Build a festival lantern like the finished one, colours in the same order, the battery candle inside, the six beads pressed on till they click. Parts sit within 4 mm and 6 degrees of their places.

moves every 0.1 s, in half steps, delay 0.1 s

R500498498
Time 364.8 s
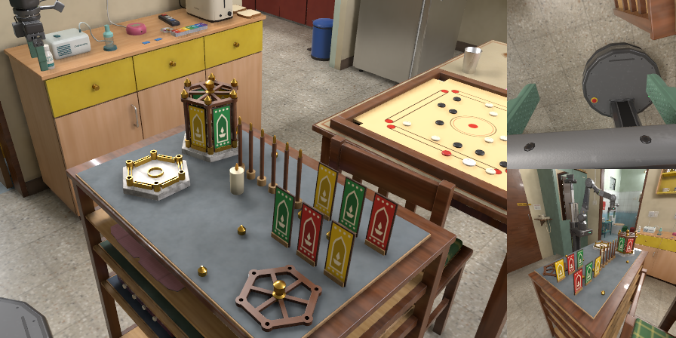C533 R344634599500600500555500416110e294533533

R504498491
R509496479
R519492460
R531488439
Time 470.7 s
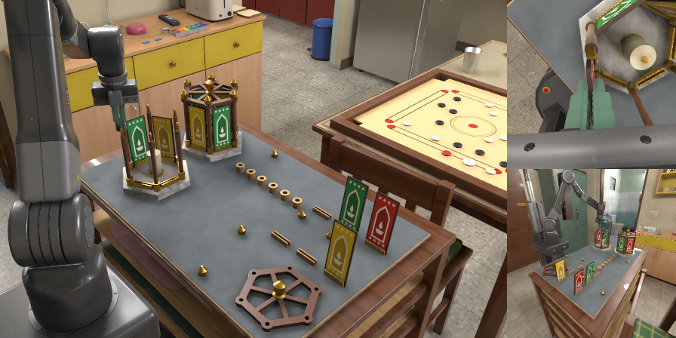C533 R414658543500600500597500523003e409543469

hold
hold
R503500498
R505504496
R505510496
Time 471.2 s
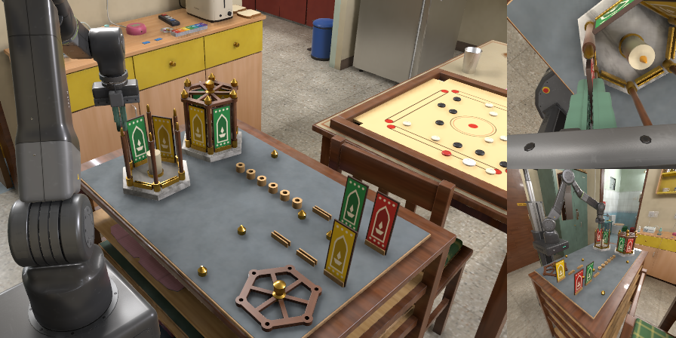C533 R414658543500600500597500523003e409543469

R503514498
R500516497
R500514497
R502512499
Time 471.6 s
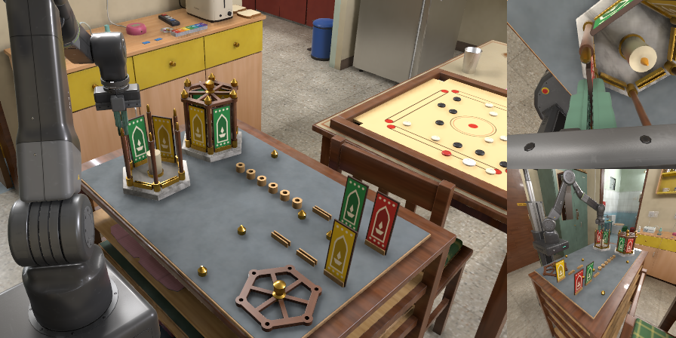C533 R414661543500600500597500523003e409544471

R503514498501500502500
R503514498
R503512498
hold
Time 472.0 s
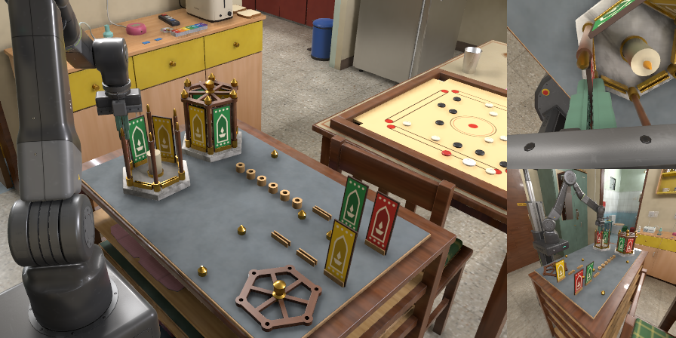C533 R415664543499600500597501523003e409545473

hold
R502502499500500500529
hold
hold
hold
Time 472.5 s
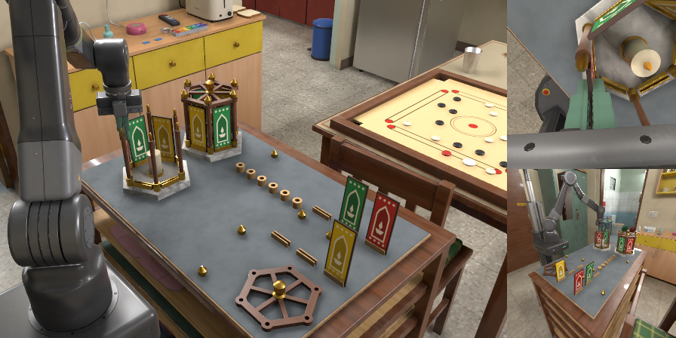C533 R415665543499600500597502523003e409545473

hold
hold
R500496497
R500484497
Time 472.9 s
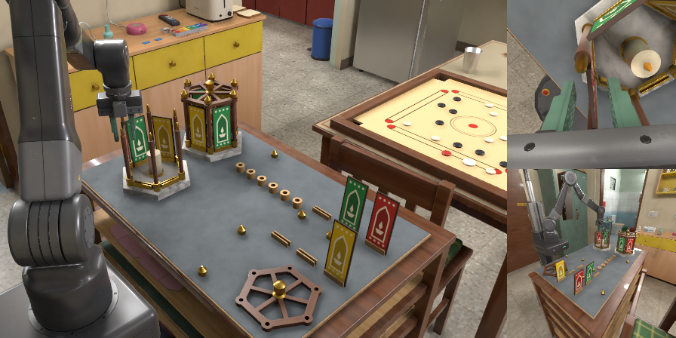C533 R415665543499600500597501523032e409545473

R500468497500500500510
R505440496
R511418491500498500500
R534420475500494500500
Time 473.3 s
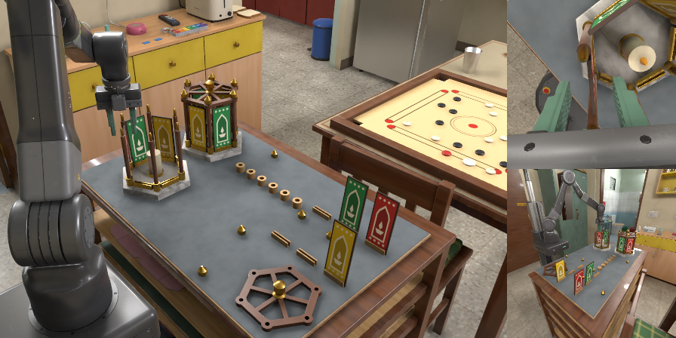C533 R415658543499600500597501523042e410543469

R559436456500490500500
R578456443500490500500
R585472440500490500500
R588486440499490498500
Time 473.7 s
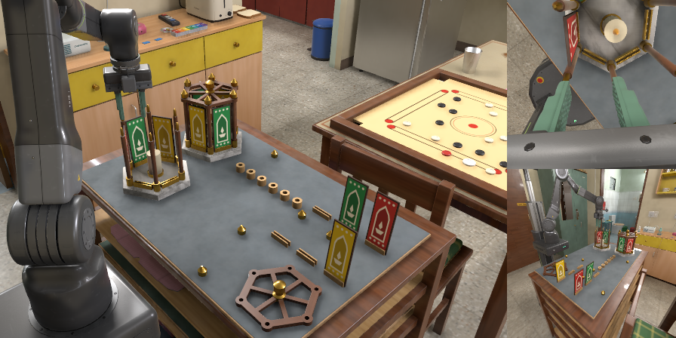C533 R426644535499600500596501528042e415537457

R588492438499490498500
R590498436500490500500
R590500436502492499500
R590504436500492497500
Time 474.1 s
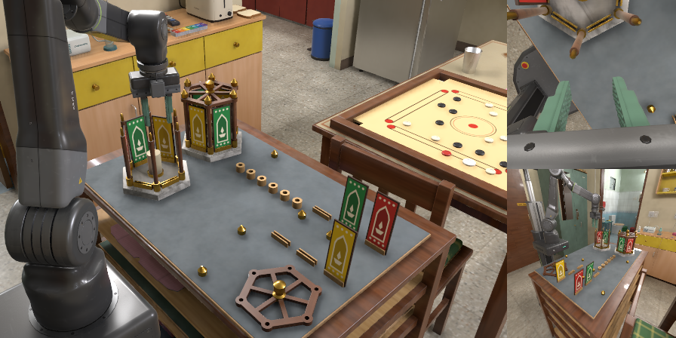C533 R446642522498600500593502536042e421534448

R588506438499490498500
R590510439499490498500
R590510439499490498500
R588512438499490498500
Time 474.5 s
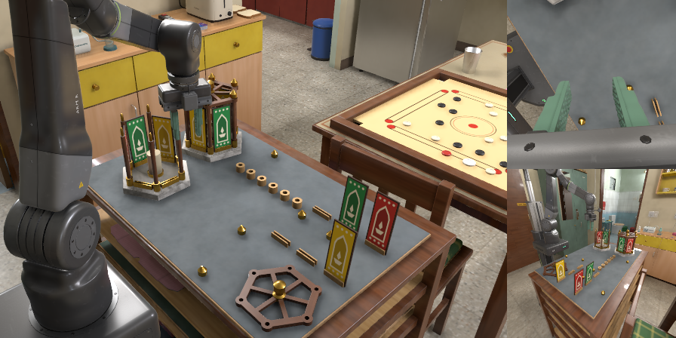C533 R465644509499600500591501542042e426532443

R588512438499490498500
R588514438502490499500
R590514439502490499500
R590514439499490498500
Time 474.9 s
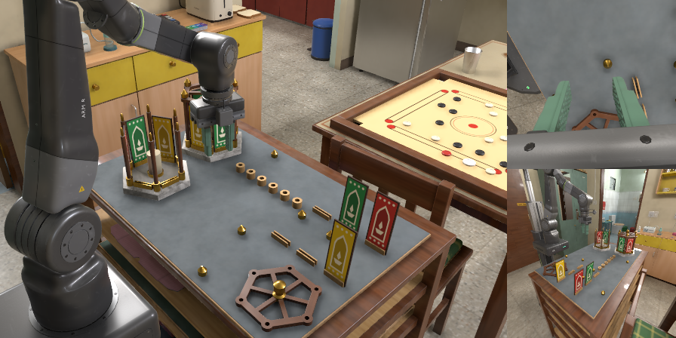C533 R484646495499600500587501549042e433533442

R588514440499490498500
R587516439499492498500
R588516440499492498500
R588516440500490497500
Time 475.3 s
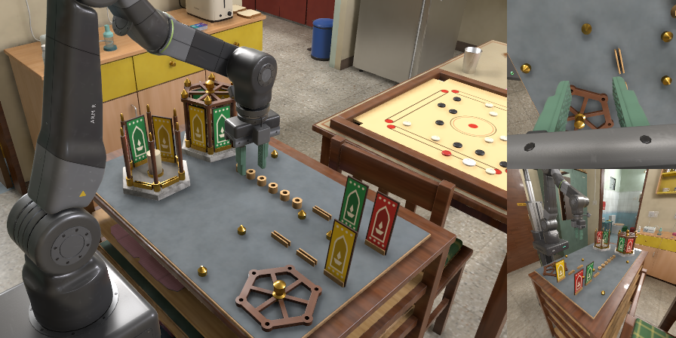C533 R503650482499600500584501555042e442535442

R588516440500490497500
R587516439499490498500
R587516439499490498500
R587518439499490498500
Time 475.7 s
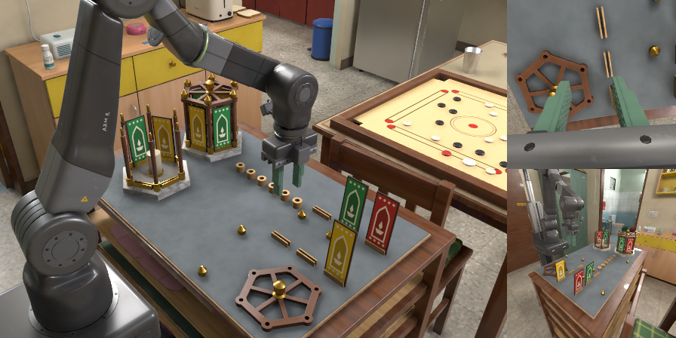C533 R523654469499600500579500561042e455539442

R585518440500490500500
R576518447502492499500
R564518455500494497500
R544516468499494498500
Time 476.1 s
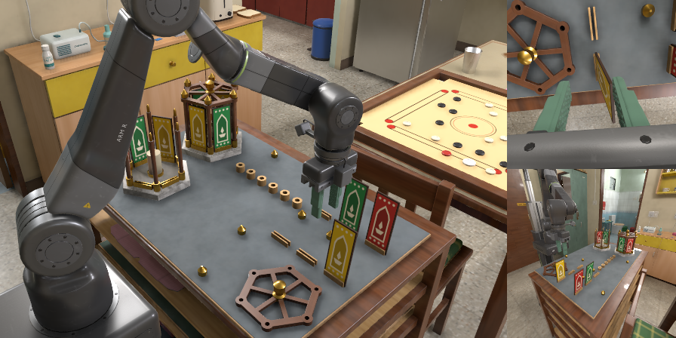C533 R541658457499600501575500567042e468545440

R527514479
R511508491
hold
hold
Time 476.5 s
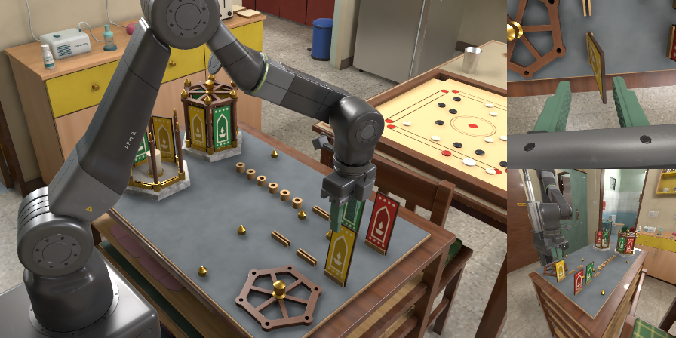C533 R548661452499600500573500569042e474548439

hold
hold
hold
R496498501
hold
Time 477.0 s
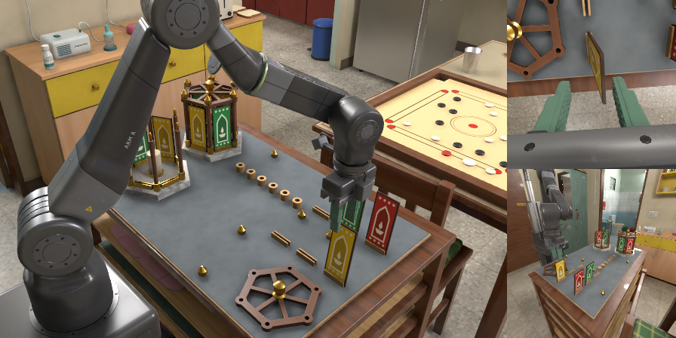C533 R548661452500600500573500569042e474548439

R496498501
hold
hold
R501506502
R504516505
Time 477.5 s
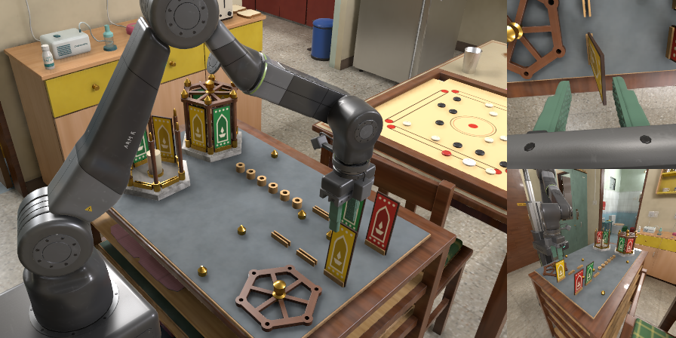C533 R548661452500600500573500569042e474548439

R501528502
R495534497
R491530492
R489520493
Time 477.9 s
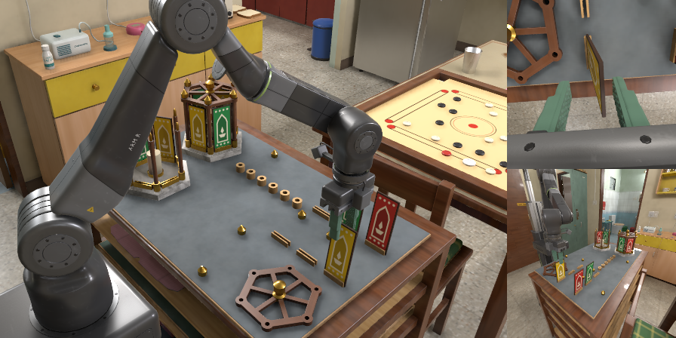C533 R548668452500600500573500569042e477550441

R493510498
hold
R497500500
R499498498500500500460
R499498498500500500460
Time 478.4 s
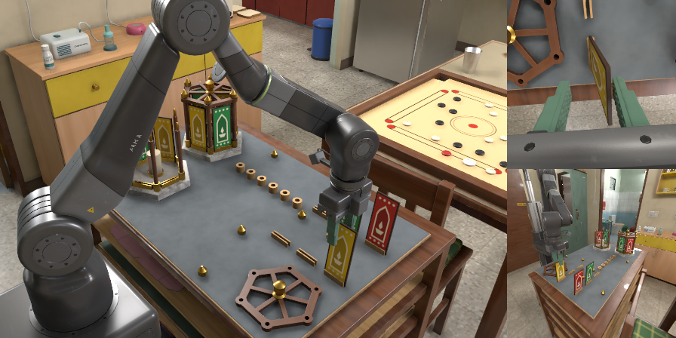C533 R548670451500600500573500569042e478551441

R497498500502500499460
hold
hold
R497498500500502500475
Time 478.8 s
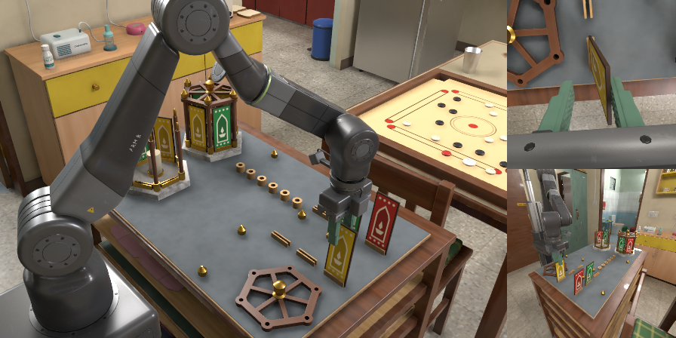C533 R548670451500600501573500569025e478551441

hold
hold
R497496500
R497484500
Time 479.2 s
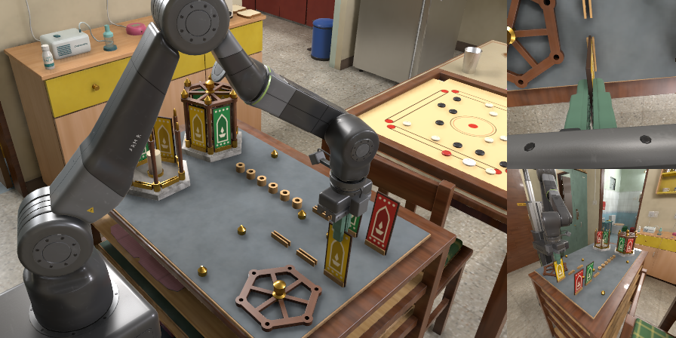C533 R548670451500600501573500568003e478551441

R496468501499498498500
R479452509499496498500
R458444521500494500500
R432446533500492500500
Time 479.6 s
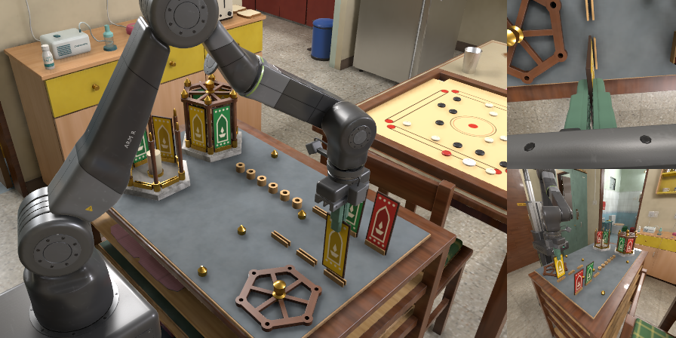C533 R545662453501600500572499569003e474548440

R412454544498492501500
R405460547500490500500
R403464549501490502500
R402466547501490502500
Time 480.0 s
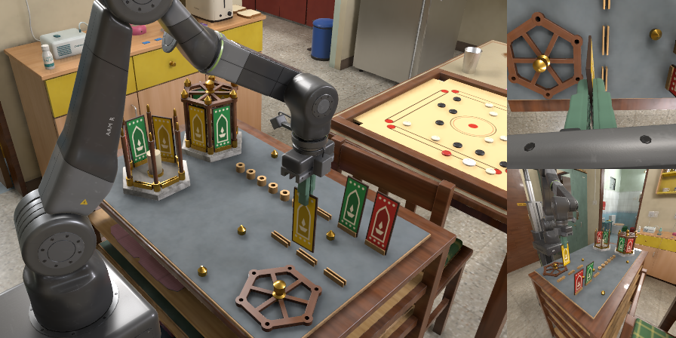C533 R527653462501600500567499574003e458539439

R403466549501490502500
R403468549500490500500
R403468549500488500500
R402468547501488502500
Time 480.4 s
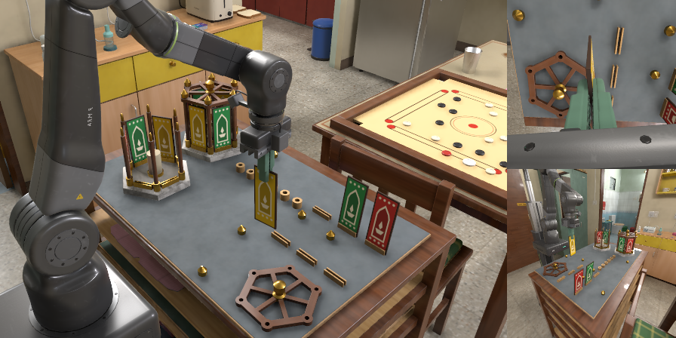C533 R506646473501600500561500579003e442534437

R404470546501490502500
R405470547501490502500
R403470549500490503500
R403470549500490503500
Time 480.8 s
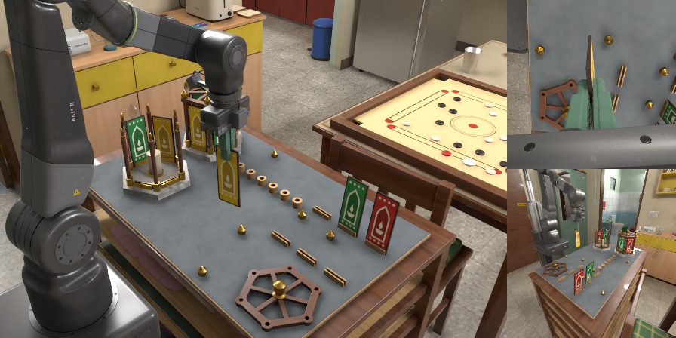C533 R485639483501600500554500584003e429530431

R405470550501490502500
R405470550501490502500
R403470551501490502500
R405470555501488502500
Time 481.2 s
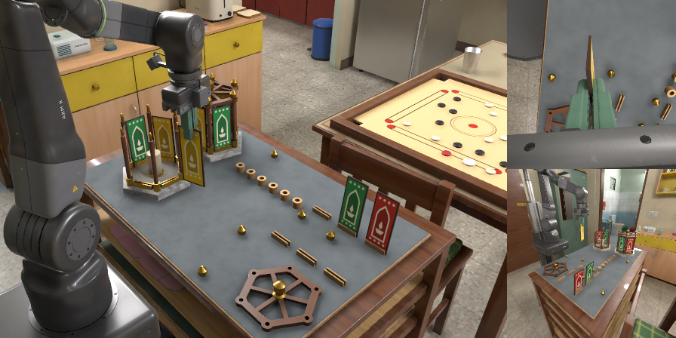C533 R464633493500600500548500588003e421529426

R405470555500488500500
R407472556500490500500
R407470556501490502500
R409470559500490503500
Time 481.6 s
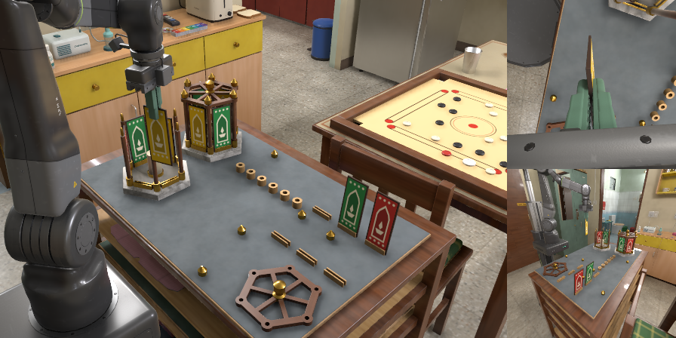C533 R444627505501600500541500591003e418529425

R414472563500490503500
R428476573501490502500
R444484580501490502500
R474518574501490502500
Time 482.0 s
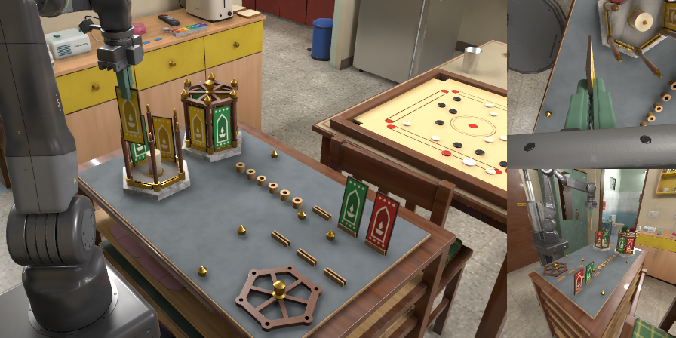C533 R427621519501600500533500594003e416530432

R502556557501492502500
R512586531
R507602509
R500602497
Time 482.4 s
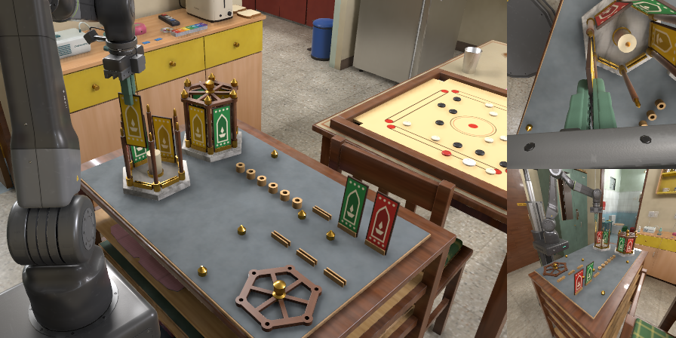C533 R426635530500600500529500596003e415533447

R500592497
R502572496
R502552496
R500534497
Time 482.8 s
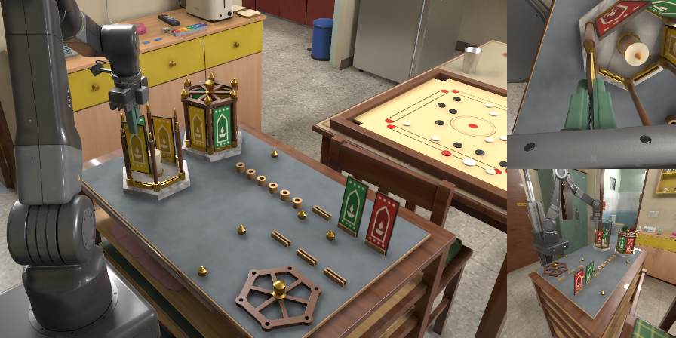C533 R426653530500600500529500596003e415537457

R500524497
hold
R502502499
hold
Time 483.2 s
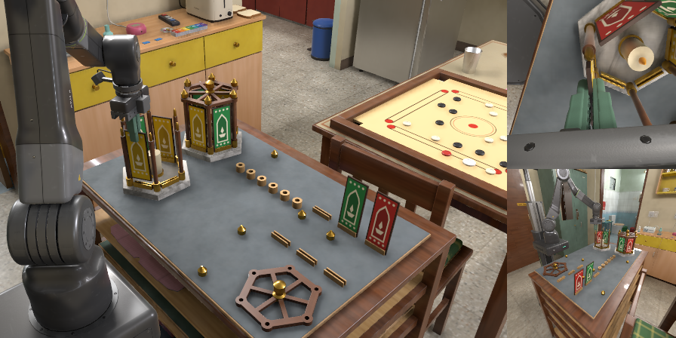C533 R426658530500600500529500596003e414538461

R500498497
hold
hold
R502498496
R503498495
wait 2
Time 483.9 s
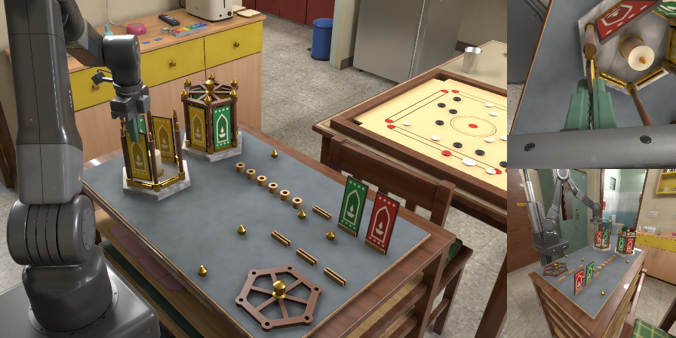C533 R426658529500600500529500596003e414538460

hold
R502502499
R503504500
R503510500
R502514499
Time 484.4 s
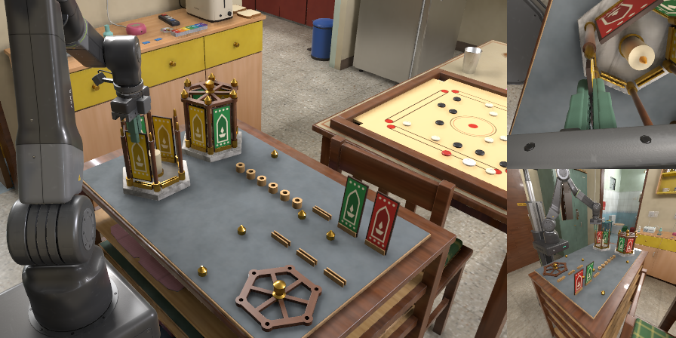C533 R426658530500600500529500596003e414538461

R500516497
R500514497
R502514499
R501514502497500500500
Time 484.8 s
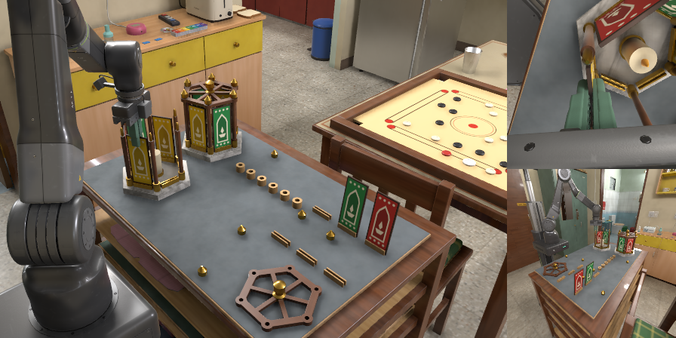C533 R426662530500600500529500596003e414539463

R501514502
R500512500
R502506499
hold
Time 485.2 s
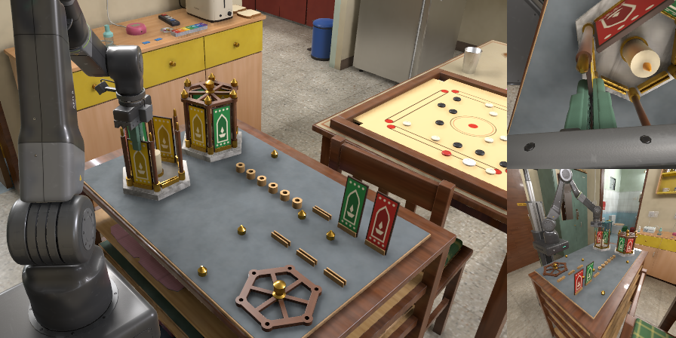C533 R427665530500600499529501596003e414541466

hold
R500502497500500500529
hold
hold
hold
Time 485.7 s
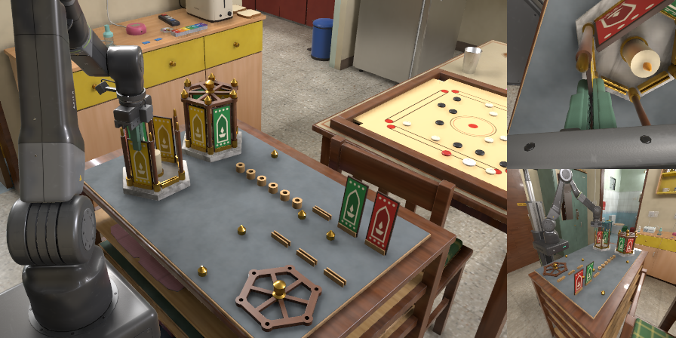C533 R427665530500600499529501596003e414541466

hold
R502498499
R502496499
R500484497
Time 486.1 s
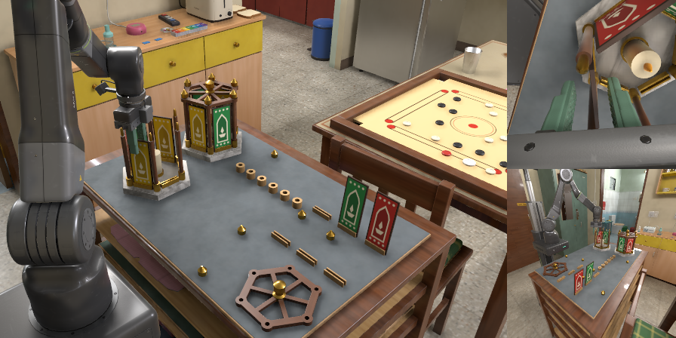C533 R427665530500600499529501596032e414541467

R502468496500500500510
R515448493
R533438487500504500500
R563452476500508500500
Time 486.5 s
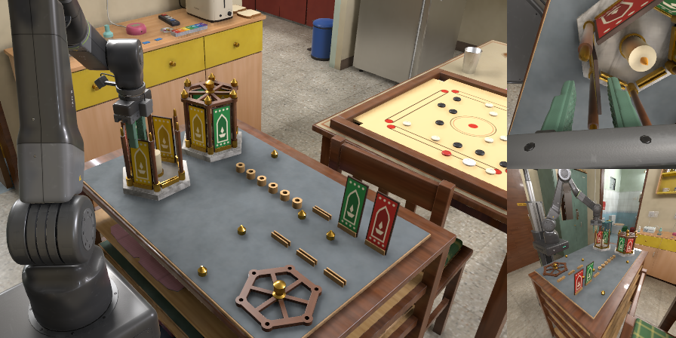C533 R428659530500600499529501596032e415539462

R591476466500508500500
R604492464500510500500
R605498462502510499500
R605500462502510499500
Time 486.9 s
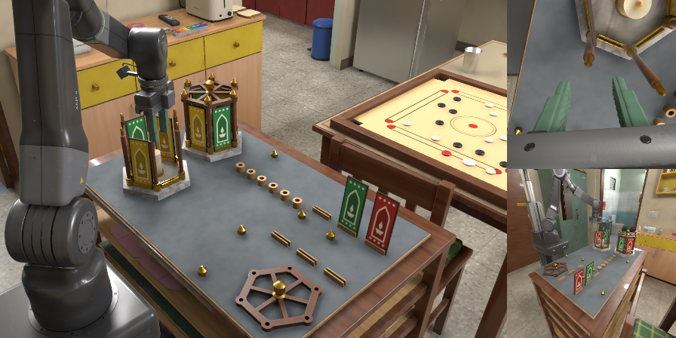C533 R445652524499600499535501594042e422536456

R605500462500510500500
R605500462499510498500
R604502461499510498500
R604502461500510497500
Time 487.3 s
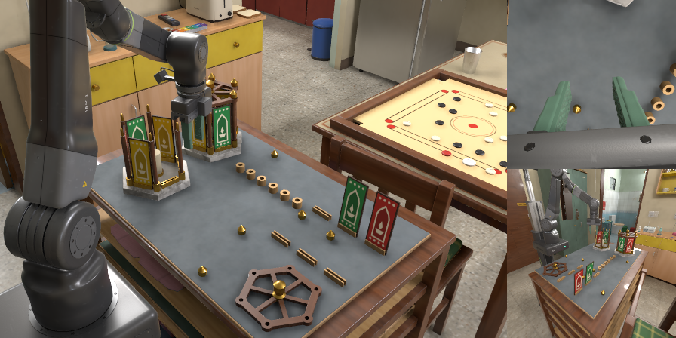C533 R468652516499600499542501591042e430536454

R605502462502510499500
R604502464500510500500
R603504462499510498500
R603504462500510497500
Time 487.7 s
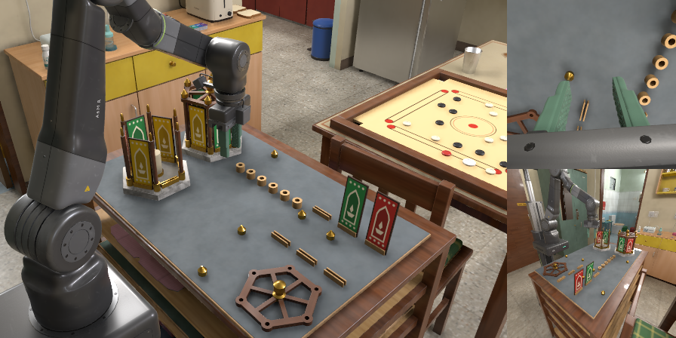C533 R491653508499600500549501587042e440538455

R603504462500512497500
R603504462499512498500
R604504464500510500500
R603504462500510500500
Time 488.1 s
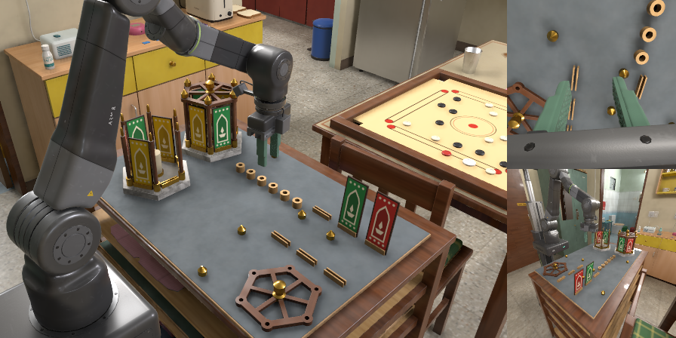C533 R513654500500600499556501583042e452542456

R603504462500510497500
R603504462500510497500
R603506462502510499500
R603506462500510500500
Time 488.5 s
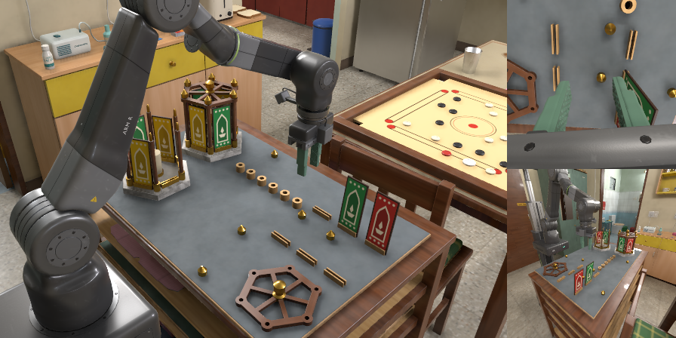C533 R536655492500600500562500578042e466549456

R602506465499510498500
R602508465499510498500
R599510464500510497500
R591510466502510499500
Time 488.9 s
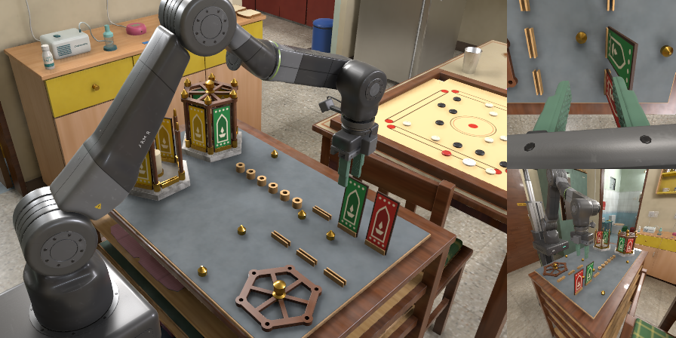C533 R556657486499600500567501574042e481559456

R577510472502508499500
R555512479499506498500
R533510487499504498500
R513506494
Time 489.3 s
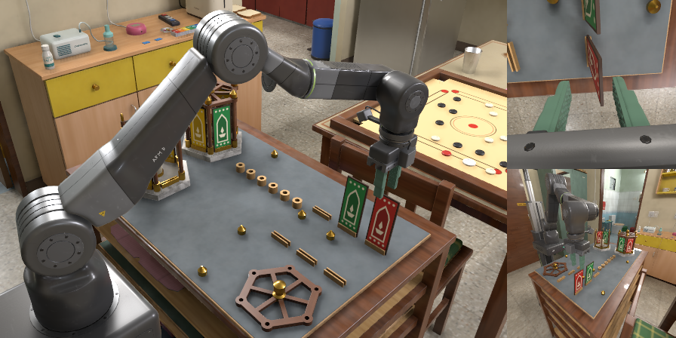C533 R576660478500600500572500569042e492569454

hold
hold
hold
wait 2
R495498504
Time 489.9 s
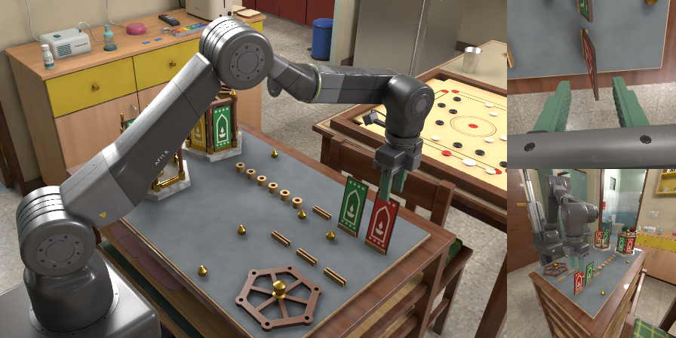C533 R578661478500600500573500569042e494571454

hold
hold
hold
R492506499
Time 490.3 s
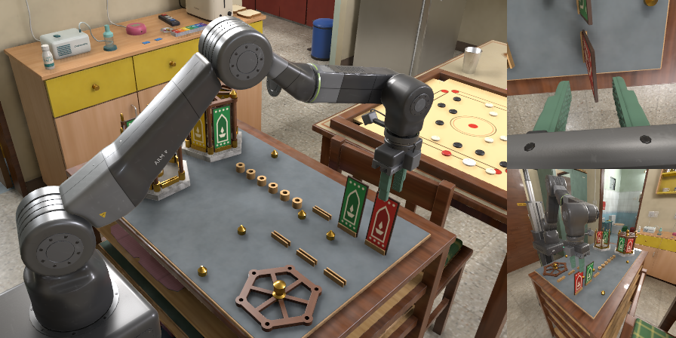C533 R578661478500600500573500569042e494571455

R486514498
R488526497
R489532496
R489532493
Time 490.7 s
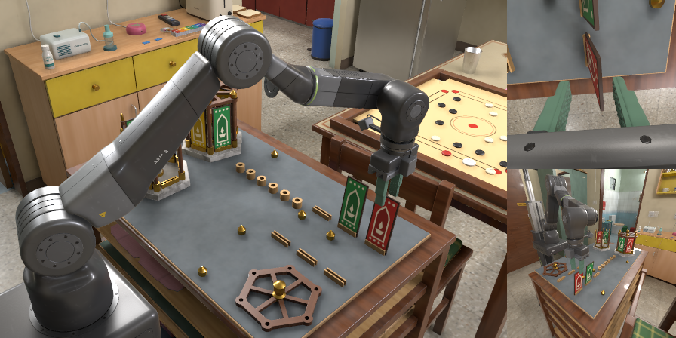C533 R576665478500600500573500569042e493570455

R492520493
R493510495
hold
hold
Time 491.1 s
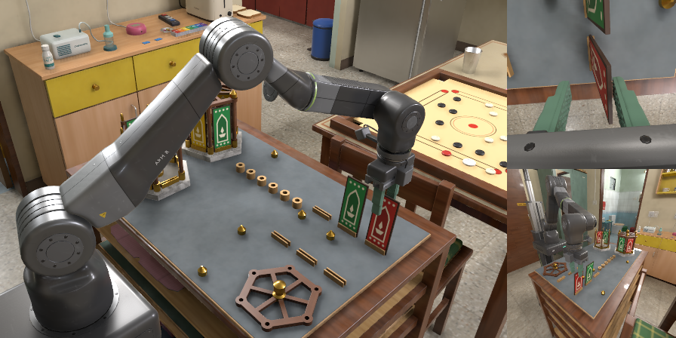C533 R575670477500600500573500569042e494571455

R497498500500500500460
R497498500500500500460
R498498501500500500460
hold
R497498500500500500473
hold
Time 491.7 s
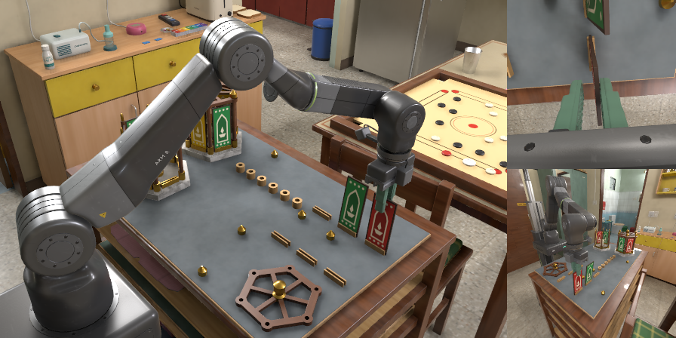C533 R575670477500600500573500569005e494571455

hold
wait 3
R497482500
R497466500
R497448500
